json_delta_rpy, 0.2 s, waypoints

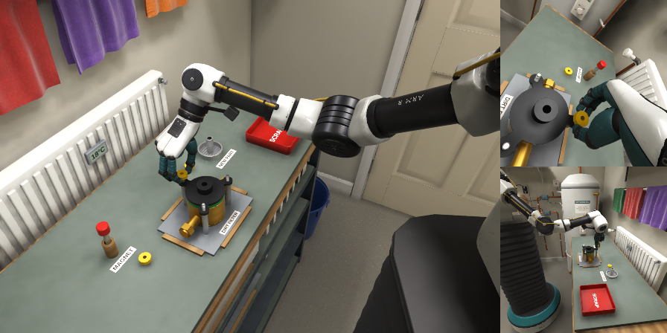R 527 -409 134, 0 0 -100, 61 79 0, 20, tips 15 30 124, 23 64 125, 6 64 125, -10 41 57, -22 41 51. Base. Camera 336 234 756, 3 -74 -67, -100 -6 2

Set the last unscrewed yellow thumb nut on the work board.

{"arm": {"position": {"x": -0.2, "y": -0.8, "z": 8.0}, "grip": 0.05, "thumb": {"thumb_x": 0.4, "thumb_y": 11.4, "thumb_z": -3.1}, "index": {"index_x": -0.7, "index_y": -4.3, "index_z": -1.1}, "middle": {"middle_x": -0.1, "middle_y": -7.4, "middle_z": -2.9}, "ring": {"ring_x": 0.1, "ring_y": 1.9, "ring_z": -1.0}, "little": {"little_x": 0.1, "little_y": 0.9, "little_z": -0.9}}, "base": {"forward": 0.0, "left": -0.2, "turn_left": 0.0}}
